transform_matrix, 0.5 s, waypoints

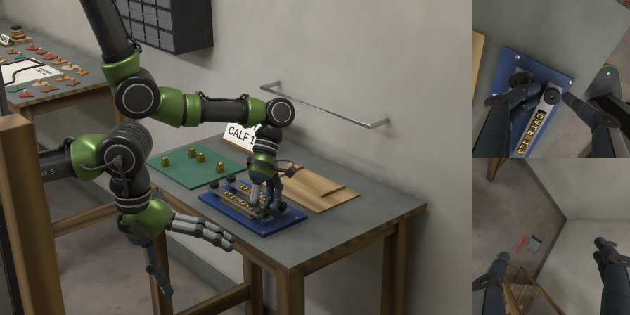R 362 -230 229, 67 -2 -74, 74 -2 67, 126, tips 0 -75 146, 12 74 147, -12 74 147. L 450 304 49, 2 1 -100, -46 -89 -2, 32, tips 0 25 145, 12 -24 147, -12 -24 146. Base. Camera 548 -1250 888, -10 91 -41, 100 9 -4
right matrix: 0.031 0.741 0.670 0.362 1.000 -0.023 -0.021 -0.230 -0.001 0.671 -0.742 0.229; gripper: 0.126; thumb: 0.000 -0.075 0.146; index: 0.012 0.074 0.147; middle: -0.012 0.074 0.147
left matrix: 0.886 -0.462 0.018 0.450 -0.463 -0.886 0.015 0.304 0.009 -0.021 -1.000 0.049; gripper: 0.032; thumb: 0.000 0.025 0.145; index: 0.012 -0.024 0.147; middle: -0.012 -0.024 0.146
base: 0.000 0.000 0.000

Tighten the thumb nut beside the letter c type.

right matrix: 0.031 0.741 0.671 0.362 1.000 -0.023 -0.021 -0.231 0.000 0.671 -0.741 0.229
left matrix: 0.638 0.770 0.000 0.449 0.770 -0.638 -0.001 0.303 -0.001 0.001 -1.000 0.050; index: 0.012 -0.023 0.146
